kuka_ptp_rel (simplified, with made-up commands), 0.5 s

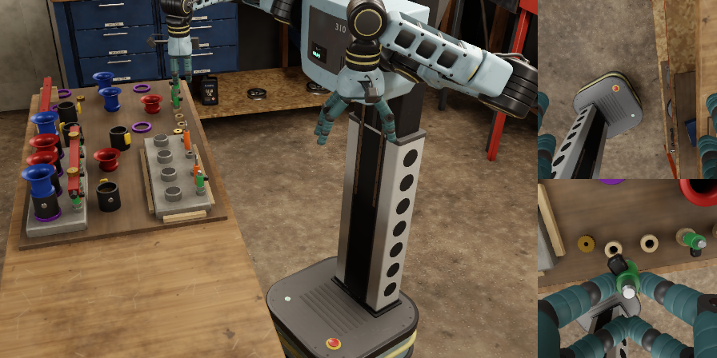R joints 112 99 -109 127 -91 94 -31, 340 -390 1011, 0 0 -100, -50 -87 0, 10, tips 19 -13 129, 19 14 130, -19 5 127, -19 -5 127. L joints 129 82 -99 117 -70 114 9, 355 352 1171, 0 0 -100, 87 -50 0, 112, tips 19 66 131, 19 -66 131, -19 -66 131, -19 66 131. Torso joints 734. Base. Camera 1055 1070 1702, -48 -69 -54, -82 57 1

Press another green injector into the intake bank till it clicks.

R: PTP_REL {A1 3.26, A2 -19.47, A3 -1.25, A4 -3.69, A5 7.61, A6 -3.30, A7 -30.83}
R: GRIP(0.0)
L: PTP_REL {A1 0.10, A2 0.11, A3 0.07, A4 0.16, A5 0.08, A6 0.10, A7 0.09}
